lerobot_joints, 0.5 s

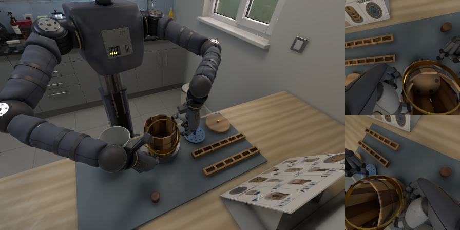R joints 62 39 -77 78 109 -67 39, 503 -96 994, -68 57 -45, 68 28 -68, 37, tips 13 11 124, 14 83 125, 6 44 74, -10 40 66, -21 39 59. L joints 78 22 -85 81 87 -90 77, 501 39 1038, -67 -23 -71, -68 -21 70, 37, tips 13 -10 124, 15 -82 125, 6 -43 74, -10 -40 66, -21 -39 59. Torso joints 822. Base. Camera 843 -290 1530, -56 49 -67, 63 78 5
{"right_j1.pos": 62.1, "right_j2.pos": 39.4, "right_j3.pos": -76.9, "right_j4.pos": 78.0, "right_j5.pos": 109.2, "right_j6.pos": -66.7, "right_j7.pos": 38.8, "right_grip.pos": 39, "right_thumb_x.pos": 13.1, "right_thumb_y.pos": 11.1, "right_thumb_z.pos": 124.4, "right_index_x.pos": 14.5, "right_index_y.pos": 82.7, "right_index_z.pos": 125.2, "right_middle_x.pos": 6.1, "right_middle_y.pos": 43.7, "right_middle_z.pos": 73.9, "right_ring_x.pos": -9.7, "right_ring_y.pos": 40.1, "right_ring_z.pos": 66.0, "right_little_x.pos": -21.2, "right_little_y.pos": 39.3, "right_little_z.pos": 59.5, "left_j1.pos": 78.1, "left_j2.pos": 22.1, "left_j3.pos": -84.8, "left_j4.pos": 81.2, "left_j5.pos": 86.6, "left_j6.pos": -90.0, "left_j7.pos": 76.7, "left_grip.pos": 39, "left_thumb_x.pos": 13.0, "left_thumb_y.pos": -10.2, "left_thumb_z.pos": 124.1, "left_index_x.pos": 15.0, "left_index_y.pos": -81.9, "left_index_z.pos": 125.2, "left_middle_x.pos": 6.2, "left_middle_y.pos": -43.5, "left_middle_z.pos": 74.5, "left_ring_x.pos": -9.8, "left_ring_y.pos": -40.0, "left_ring_z.pos": 65.7, "left_little_x.pos": -21.4, "left_little_y.pos": -39.2, "left_little_z.pos": 59.4, "t1.pos": 822.1, "forward.pos": 0.0, "left.pos": 0.0, "turn_left.pos": 0.0}

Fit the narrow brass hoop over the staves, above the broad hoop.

{"right_j1.pos": 63.3, "right_j2.pos": 39.8, "right_j3.pos": -76.5, "right_j4.pos": 79.7, "right_j5.pos": 109.2, "right_j6.pos": -67.3, "right_j7.pos": 40.9, "right_grip.pos": 38, "right_thumb_x.pos": 16.9, "right_thumb_y.pos": 11.6, "right_thumb_z.pos": 124.2, "right_index_x.pos": 14.7, "right_index_y.pos": 82.7, "right_index_z.pos": 125.2, "right_middle_x.pos": 6.1, "right_middle_y.pos": 43.7, "right_middle_z.pos": 74.0, "right_ring_x.pos": -9.7, "right_ring_y.pos": 40.1, "right_ring_z.pos": 66.0, "right_little_x.pos": -20.9, "right_little_y.pos": 38.5, "right_little_z.pos": 59.4, "left_j1.pos": 79.1, "left_j2.pos": 21.9, "left_j3.pos": -84.0, "left_j4.pos": 81.9, "left_j5.pos": 87.4, "left_j6.pos": -91.2, "left_j7.pos": 77.5, "left_grip.pos": 38, "left_thumb_x.pos": 17.0, "left_thumb_y.pos": -12.3, "left_thumb_z.pos": 124.9, "left_index_x.pos": 15.4, "left_index_y.pos": -83.0, "left_index_z.pos": 125.1, "left_middle_x.pos": 6.3, "left_middle_y.pos": -43.5, "left_middle_z.pos": 74.6, "left_ring_x.pos": -9.9, "left_ring_y.pos": -40.2, "left_ring_z.pos": 65.2, "left_little_x.pos": -21.2, "left_little_y.pos": -39.2, "left_little_z.pos": 59.5, "t1.pos": 822.0, "forward.pos": 0.0, "left.pos": 0.0, "turn_left.pos": 0.0}
